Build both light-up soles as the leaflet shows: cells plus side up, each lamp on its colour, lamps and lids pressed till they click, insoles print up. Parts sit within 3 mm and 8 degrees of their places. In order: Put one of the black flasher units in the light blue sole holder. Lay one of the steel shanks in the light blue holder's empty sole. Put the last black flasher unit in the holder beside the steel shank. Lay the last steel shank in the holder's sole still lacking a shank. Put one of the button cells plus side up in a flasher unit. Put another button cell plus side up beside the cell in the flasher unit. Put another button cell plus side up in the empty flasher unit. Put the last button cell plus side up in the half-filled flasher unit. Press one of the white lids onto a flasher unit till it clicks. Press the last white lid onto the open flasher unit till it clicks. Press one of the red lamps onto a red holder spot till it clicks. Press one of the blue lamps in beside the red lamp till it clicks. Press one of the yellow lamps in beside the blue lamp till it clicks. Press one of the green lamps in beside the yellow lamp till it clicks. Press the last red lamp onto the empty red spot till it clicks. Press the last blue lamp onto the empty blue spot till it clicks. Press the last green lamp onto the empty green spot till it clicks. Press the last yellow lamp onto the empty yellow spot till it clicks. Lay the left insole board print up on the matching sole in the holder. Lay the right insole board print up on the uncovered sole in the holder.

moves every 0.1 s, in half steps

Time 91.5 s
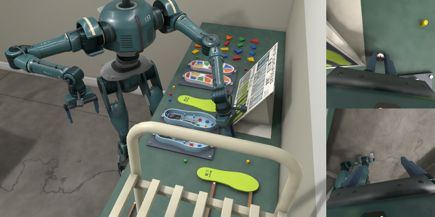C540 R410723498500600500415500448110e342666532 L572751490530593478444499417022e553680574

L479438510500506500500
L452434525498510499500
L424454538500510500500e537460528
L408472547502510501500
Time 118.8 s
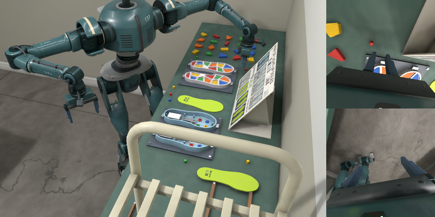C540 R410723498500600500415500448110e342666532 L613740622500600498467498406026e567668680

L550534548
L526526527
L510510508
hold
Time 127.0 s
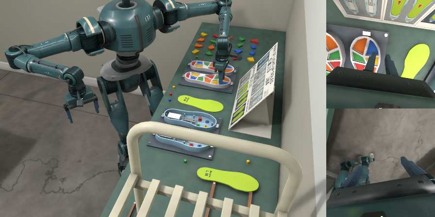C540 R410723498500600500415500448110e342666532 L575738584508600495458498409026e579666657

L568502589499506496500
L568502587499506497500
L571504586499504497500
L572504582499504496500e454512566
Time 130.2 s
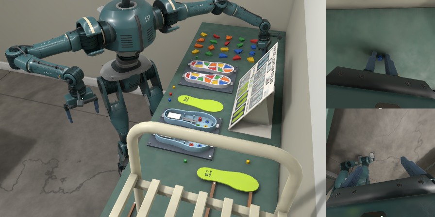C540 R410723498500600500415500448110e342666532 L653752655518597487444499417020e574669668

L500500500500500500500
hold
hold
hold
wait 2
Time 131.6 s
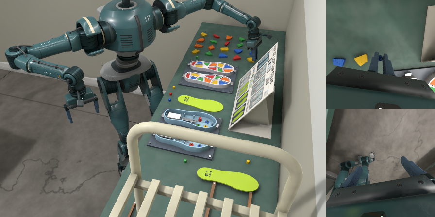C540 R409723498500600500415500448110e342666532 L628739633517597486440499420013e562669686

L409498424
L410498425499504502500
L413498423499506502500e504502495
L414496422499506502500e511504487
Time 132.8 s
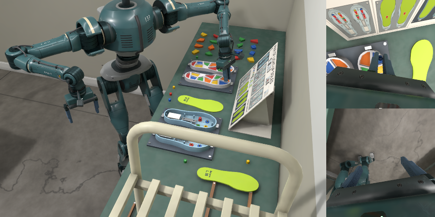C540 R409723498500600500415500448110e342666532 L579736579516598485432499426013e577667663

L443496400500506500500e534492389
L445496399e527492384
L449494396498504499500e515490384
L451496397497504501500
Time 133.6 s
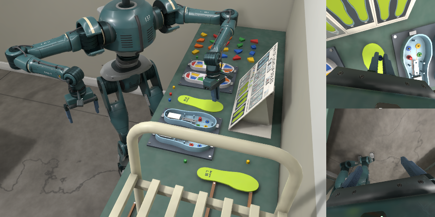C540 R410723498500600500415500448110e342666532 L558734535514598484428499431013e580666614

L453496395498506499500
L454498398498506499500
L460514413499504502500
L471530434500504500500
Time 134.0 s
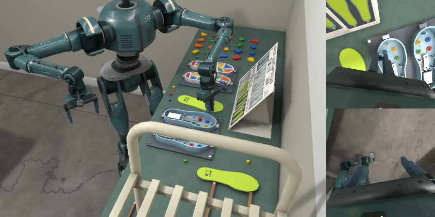C540 R409723498500600500415500448110e342666532 L549736515513598484425499433013e572667594

L483524464
hold
L500500500
hold
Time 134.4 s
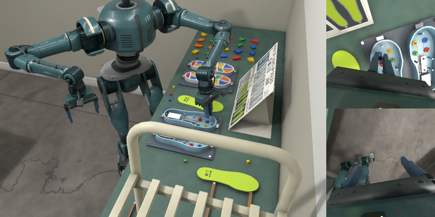C540 R410723498500600500415500448110e342666532 L548738512514598483425499434013e569669589

L502504501
L501518503
L501532503
L499534502
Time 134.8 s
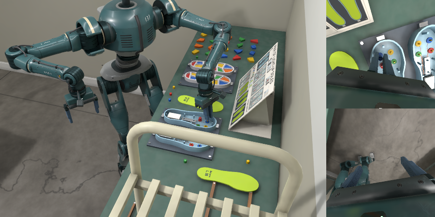C540 R410723498500600500415500448110e342666532 L548743513514598484425499434013e568671589

L500528500e498508499
L500522500e498506499
L500520500e498506499
L502522501
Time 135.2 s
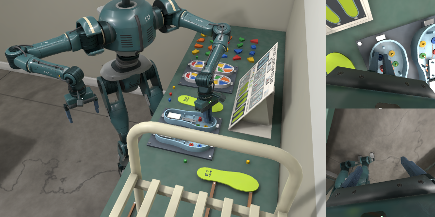C540 R409723498500600500415500448110e342666532 L548746513514598483425499434013e568673589

L502526501
L502528501
hold
hold
L502512501
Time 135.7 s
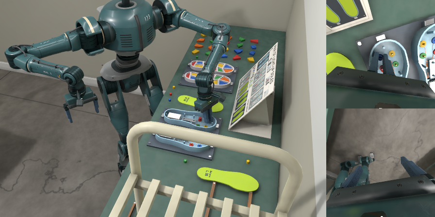C540 R409723499500600500415500448110e342666532 L548747513514598483425499434013e568673588

L502502501501500503510
L502500501499500502507
hold
hold
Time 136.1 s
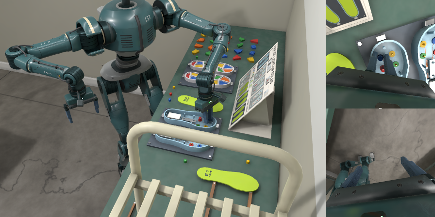C540 R409723498500600500415500448110e342666532 L548747513513598483425498434020e568673589

L500494500
L500478500
L500458500
L500438500
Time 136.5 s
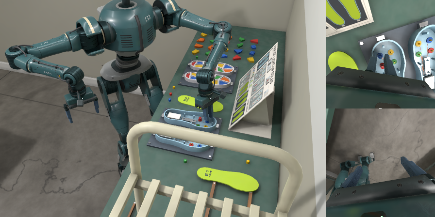C540 R410723498500600500415500448110e342666532 L548741513513598483425498434020e569671590

L501426498e506460502
L501424498e503460503
L503436499e501464503
L500462500e500482500
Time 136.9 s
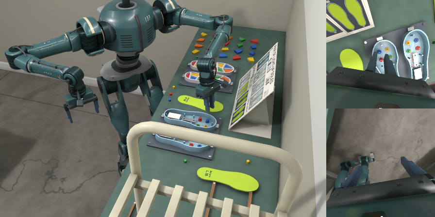C540 R409723498500600500415500448110e342666532 L548726513513598482425498434020e570663591

L500488500e500496500
hold
hold
hold
B501498504
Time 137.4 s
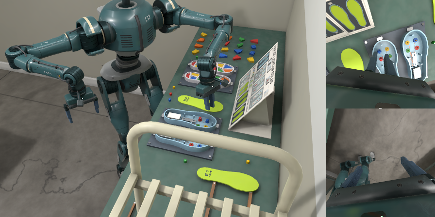C540 R409723498500600500415500448110e342666532 L548726513513598483425498434020e570663591

B502494512
B504489522
B505485530
B507482538
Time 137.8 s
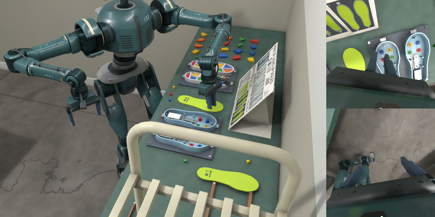C540 R413723493500600500418500443110e344666523 L551726515514598483429498430020e568663594

B508478546
B510475553
B511471560
B512469565
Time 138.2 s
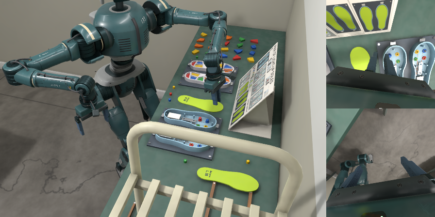C540 R426723480500600500428500431110e353666498 L558726523516598486440498420020e563663604

B513467570
B515465574
B516464578
B516463580
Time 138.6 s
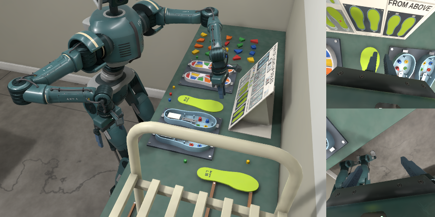C540 R447723464500600500444500417110e371666467 L567726535519598490459498409020e554663615

B515462581
B515462580
B515463579
B516463578
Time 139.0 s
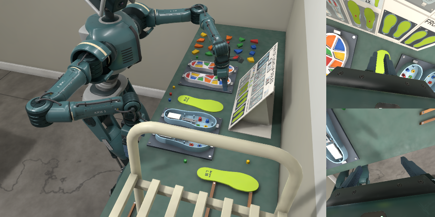C540 R472723453500600500465500406110e398666438 L572725550521598494481498402020e541663625

B515464575
B514466571
B512469566
B511472561
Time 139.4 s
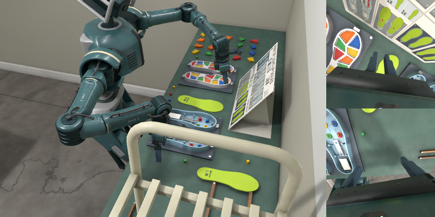C540 R497723449500600500486500401110e428666418 L575726565522598499502498400020e528663631

B510475554
B509478547
B507481539
B505485531
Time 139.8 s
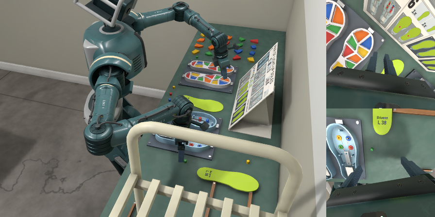C540 R514723449500600500500500400110e450666409 L574726575522598502517498401020e519663634

B504489523
B502493514
hold
hold
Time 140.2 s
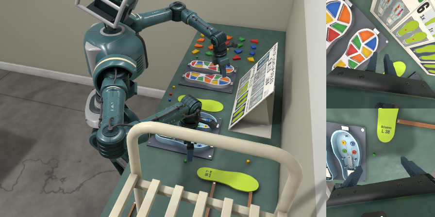C540 R520723449500600500505500400110e458666406 L574726578521598503521498402020e516663635

hold
hold
hold
hold
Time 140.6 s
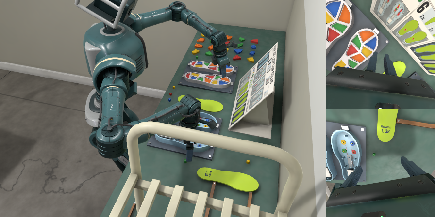C540 R520723449500600500505500400110e457666406 L574726578521598503521498402020e516663635

L464508506499500504506
L425516513500500506500
L399522519499500508500
L391524520498502510500e466506552
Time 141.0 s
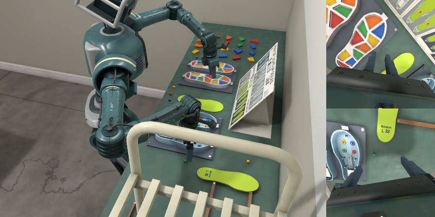C540 R520723449500600500505500400110e457666406 L558729580517598502521499402026e512664641

L386526520498502512500e462504552
L386524520498500512500e463508548
L388526521498500512500e461512548
L389524519498500512500e461512543
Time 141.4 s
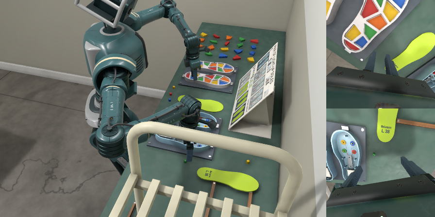C540 R520723449500600500505500400110e457665406 L534734584510600500521498402026e503665652

L386526520498500512500e460512539
L391526520498502512500
L409538516498502510500
L432544511499500508500
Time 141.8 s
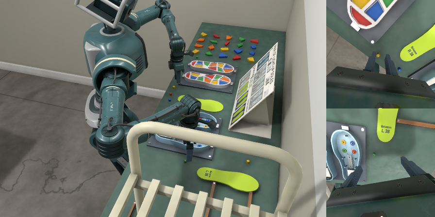C540 R520723450500600500505500400110e457666406 L513741588503600499520498402026e495669659

L461532507500500506500
hold
hold
L500500500
L500504500
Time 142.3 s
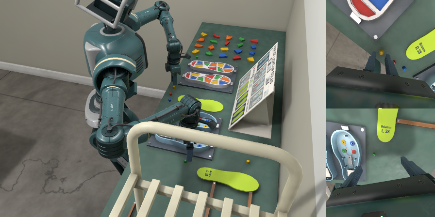C540 R520723449500600500505500400110e457666406 L510744588501600499520499402026e494671660

L499518497
L498534493
L499538496
L499530497
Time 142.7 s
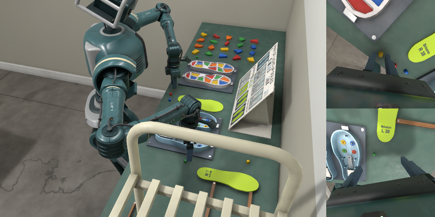C540 R520723449500600500505500400110e457666406 L510750587501600499520499402026e495674659

L500516500
hold
L500500500
L498500499500500500474
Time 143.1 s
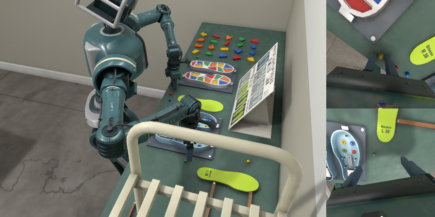C540 R520723449500600500505500400110e457666406 L510752587501600499520499402026e495675659

hold
L500500500
hold
hold
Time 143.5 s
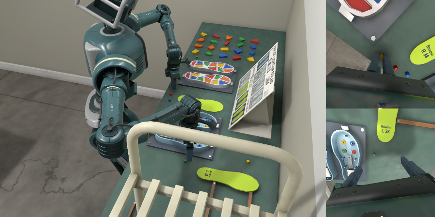C540 R520723449500600500505500400110e457666406 L510752587501600499520499402013e495675659

hold
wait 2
L507474486e514484490
L515452465e532474476
L527454438
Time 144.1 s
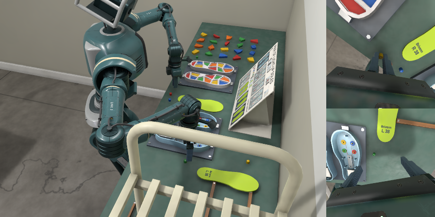C540 R520723449500600500505500400110e457665406 L512745583501600499520499402013e498672656

L535470417
L540482404
L540488402
L540490404e555500409
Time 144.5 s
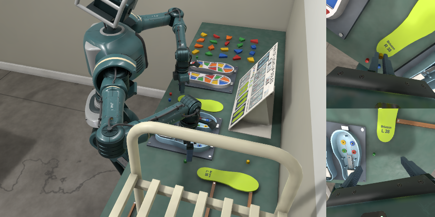C540 R520723449500600500505500400110e458665406 L520742563500600499520499402013e513673639

L540490404e547496406
L540490402
L540490402
L540492404
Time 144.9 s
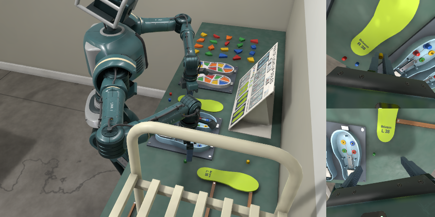C540 R520723449500600500505500400110e457666406 L529740543500600499520499402013e521673619

L541490404
L540490402e511498400
L540490402e505496400
L540492404e498496401
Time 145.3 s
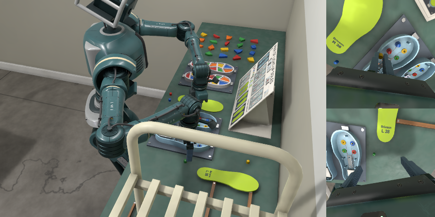C540 R520723449500600500505500400110e458665406 L537738522500600499520499402013e524673598

L540494408
L537502418
L529512434
L516510461
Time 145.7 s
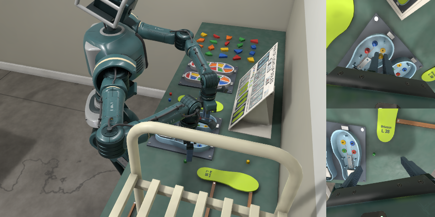C540 R520723449500600500505500400110e457666406 L544738506500600499520499402013e522674578

L507504488
hold
hold
hold
hold
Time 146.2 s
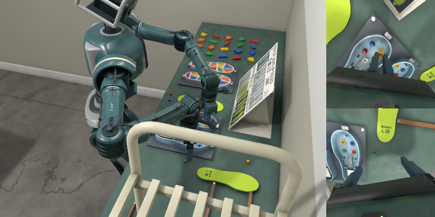C540 R520723449500600500505500400110e457666406 L545739505500600499520499402013e521675577

L498518499
L496534499
L496536499
L498526499
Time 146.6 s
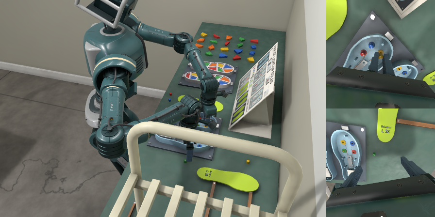C540 R520723449500600500505500400110e457666406 L544744505500600499520499402013e520678576

L500522500
L500520500
L500520500
L500524500
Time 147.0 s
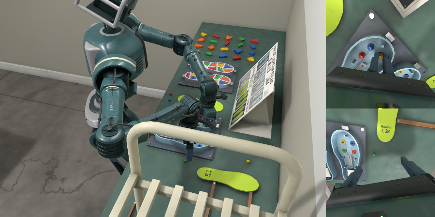C540 R519723450500600500505500400110e457665406 L544747505501600499520499402013e520679576

L500526500
hold
hold
L500512500
